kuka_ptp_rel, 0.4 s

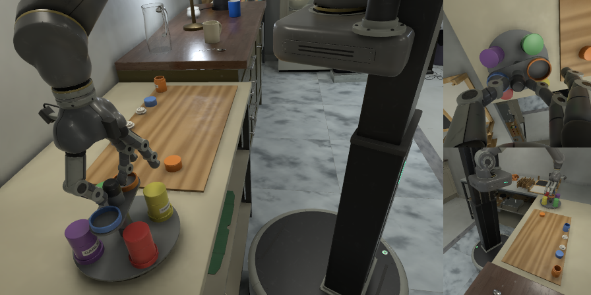R joints -79 50 -13 87 0 52 128, 270 582 164, 0 0 -100, 15 -99 0, 32, tips 0 -28 175, 30 95 176, 0 28 178, -30 95 177. Torso joints 909. Base. Camera -182 800 533, 52 -64 -56, -81 -58 -8

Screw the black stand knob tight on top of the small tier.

PTP_REL {A1 7.82, A2 -0.81, A3 11.29, A4 0.47, A5 -11.64, A6 -1.42, A7 -32.39}
GRIP(43.7)
SET_thumb({thumb_x 0.0, thumb_y -4.7, thumb_z 0.1})
SET_index({index_x 0.0, index_y 24.8, index_z -15.2})
SET_middle({middle_x 0.0, middle_y 3.5, middle_z 0.0})
SET_ring({ring_x 0.0, ring_y 26.2, ring_z -16.3})
SET_torso({t1 0.8})
